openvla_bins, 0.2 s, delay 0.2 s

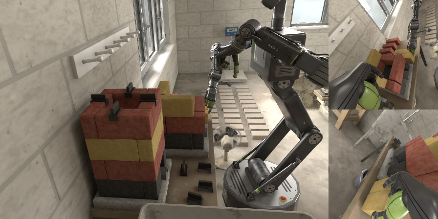R 296 -4 1604, -19 87 46, -18 43 -88, 44, tips 15 7 125, 15 87 126, 6 43 74, -10 40 66, -21 39 60. L 282 -163 1088, 6 89 44, 59 33 -74, 44, tips 15 -6 124, 15 -87 126, 6 -43 74, -10 -40 66, -21 -39 60. Base. Camera 813, -7 -89 -44

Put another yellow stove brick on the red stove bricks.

122 127 129 128 128 128 117 128 128 128 128 128 128 128 128 128 128 128 128 128 128 128 129 127 128 128 128 128 116 128 128 128 128 128 128 128 128 128 128 128 128 128 128 128 128 128 128
